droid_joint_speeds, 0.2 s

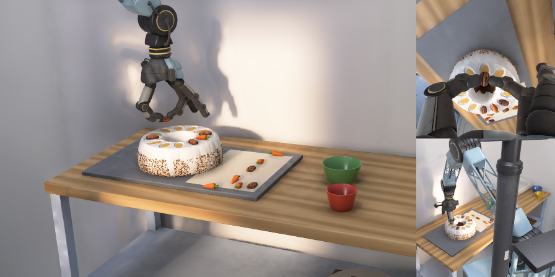R joints -15 46 -13 95 15 40 3, 768 71 119, 0 1 -100, 99 -15 0, 12, tips 0 -20 158, 30 111 168, 0 16 160, -30 111 168. Torso joints 606. Base. Camera -303 -1434 669, 60 74 -32, 76 -64 -6

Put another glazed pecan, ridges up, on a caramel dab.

[0.02, 0.08, 0.03, 0.02, 0.02, -0.10, -0.02, 1.00, 0.000, 0.000, 0.000, 0.000, 0.000, 0.000, 0.000, 0.000, 0.000, 0.000, 0.000, 0.000, 0.001, 0.000, 0.000, 0.00]
